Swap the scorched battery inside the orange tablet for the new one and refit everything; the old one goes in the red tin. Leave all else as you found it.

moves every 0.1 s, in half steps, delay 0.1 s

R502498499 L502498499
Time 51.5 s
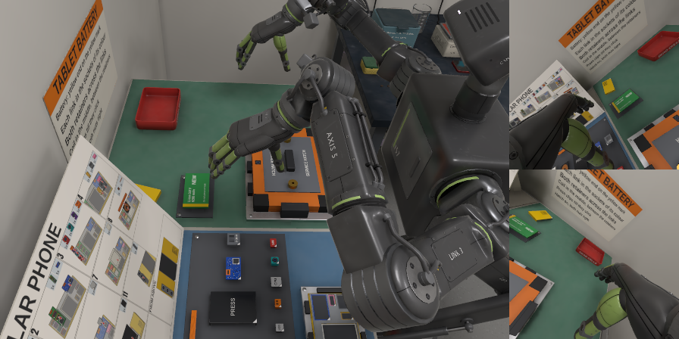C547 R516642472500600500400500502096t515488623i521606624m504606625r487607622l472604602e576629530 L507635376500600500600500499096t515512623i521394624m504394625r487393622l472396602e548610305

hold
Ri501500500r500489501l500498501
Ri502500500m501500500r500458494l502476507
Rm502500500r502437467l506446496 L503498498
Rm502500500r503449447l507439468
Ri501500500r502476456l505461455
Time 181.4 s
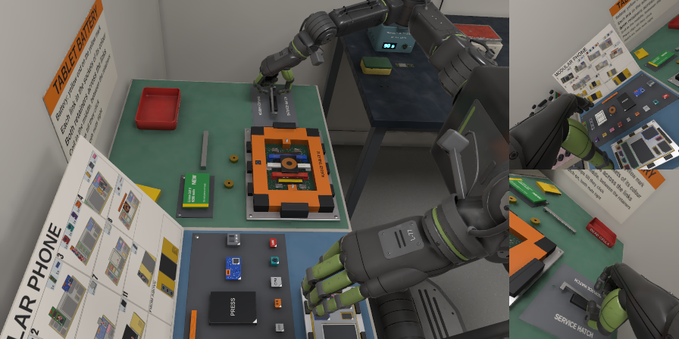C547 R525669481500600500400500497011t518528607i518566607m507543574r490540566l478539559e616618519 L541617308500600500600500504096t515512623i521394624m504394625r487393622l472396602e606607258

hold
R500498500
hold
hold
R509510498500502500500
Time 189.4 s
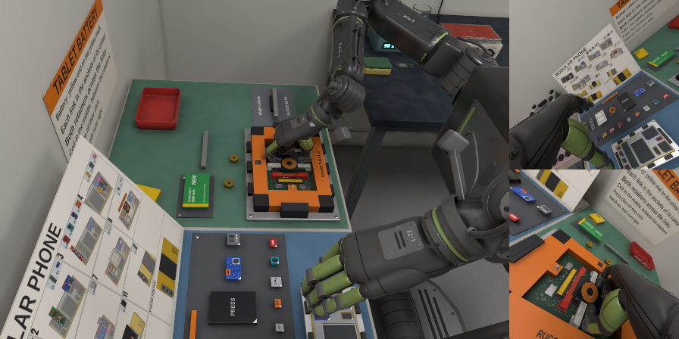C547 R533676420502600500400502497020t517522606i518571607m507543567r491540560l480539554e572604494 L541617308500600500600500504096t515512623i521394624m504394625r487393622l472396602e606607258

Rm500500497r500501497l500500498
hold
Rm500501498r500501498l500501499
R502494499
R502474499
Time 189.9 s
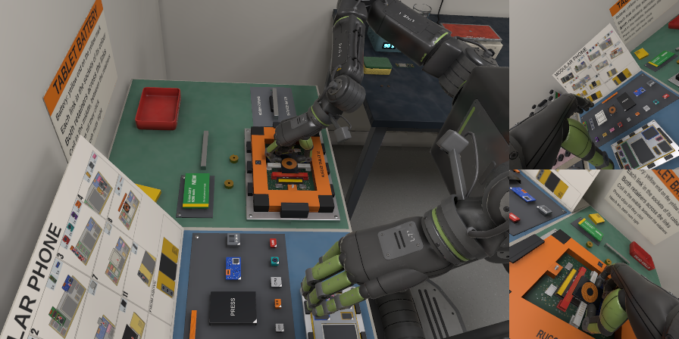C547 R533676420502600500400502497020t517522606i518571607m507544564r490541557l479540552e572604494 L541617308500600500600500504096t515512623i521394624m504394625r487393622l472396602e606607258

R502454499m500501499r500501499l500501499e510472500
R503464500
hold
R502498503t501517494r499502499l500501499
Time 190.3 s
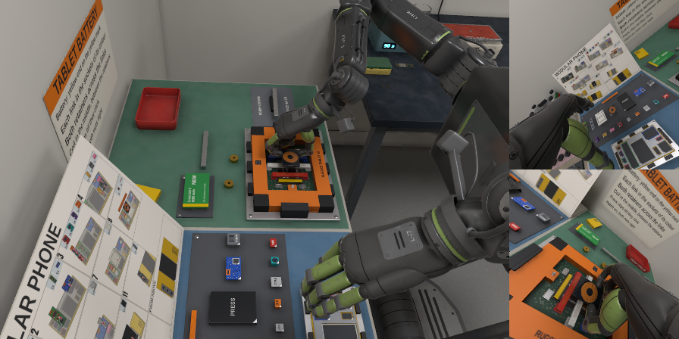C547 R533670420502600500400502497021t517522607i518571608m507545563r490542556l478541551e573600494 L541617308500600500600500504096t515512623i521394624m504394625r487393622l472396602e606607258

R500498503
hold
hold
hold
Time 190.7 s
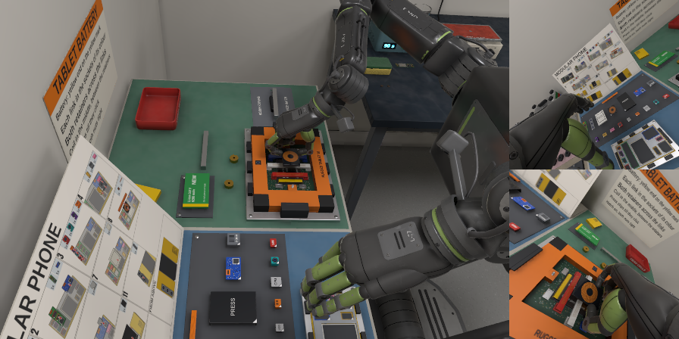C547 R533670420502600500400502497021t516522607i518571608m507545563r490543556l478542550e573600494 L541617308500600500600500504096t515512623i521394624m504394625r487393622l472396602e606607258

R500476503
R495458509
R469460529
R442474550
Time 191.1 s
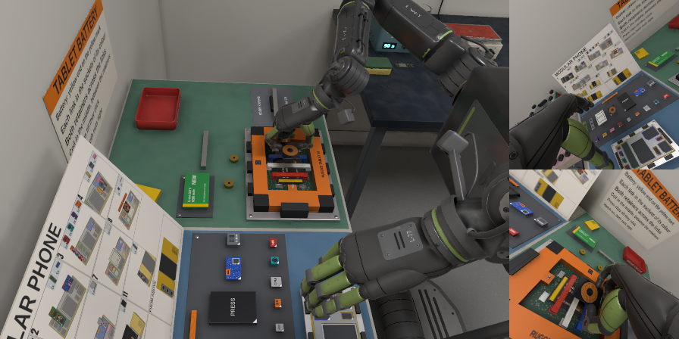C547 R530663423502600500400502497021t516522607i518571608m507545563r490543556l478542550e576599496 L541617308500600500600500504096t515512623i521394624m504394625r487393622l472396602e606607258

R425488563502500499500
R419496568e514506515
R417498569
R417498569500500500500
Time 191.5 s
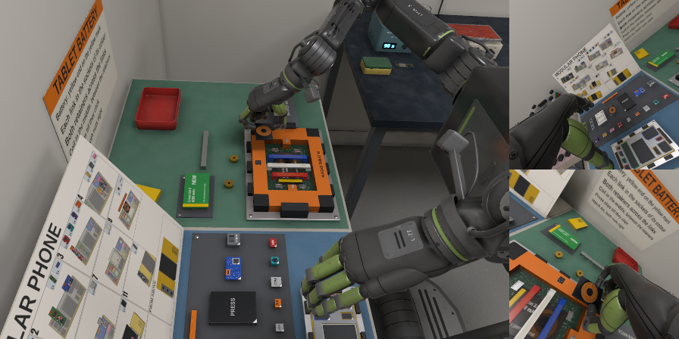C547 R512662437503600501400503497021t516522607i518571608m507545563r490543556l478542550e580600500 L541617308500600500600500504096t515512623i521394624m504394625r487393622l472396602e606607258

R419500568
R419498568
R419496568503502500500
R419498568t503517494e476504478
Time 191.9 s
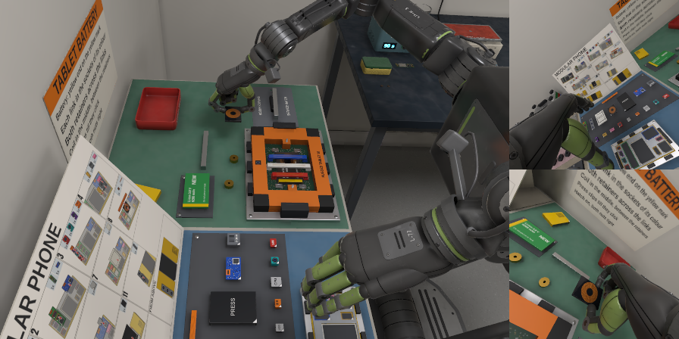C547 R493662452504600501400504498021t516522607i518571608m507545563r490543556l478542550e577604499 L541617308500600500600500504096t515512623i521394624m504394625r487393622l472396602e606607257

R422512563
R433526557501500502500
R460554536
R485574514
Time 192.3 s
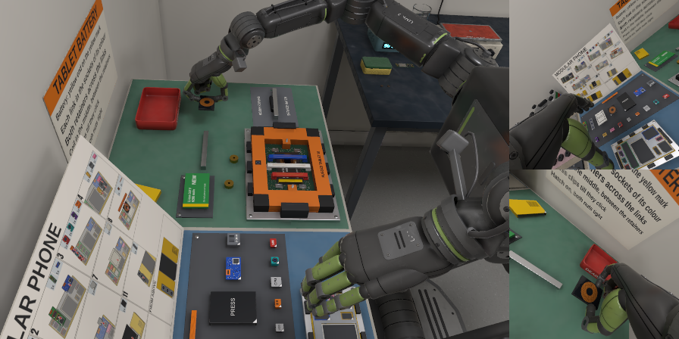C547 R479669464505600502400505498021t518522607i518571608m507545563r490543556l478542550e571608494 L541617308500600500600500504096t515512623i521394624m504394625r487393622l472396602e606607258

R500568503
R503548498e489514493
R503526498
R502510499500500500500
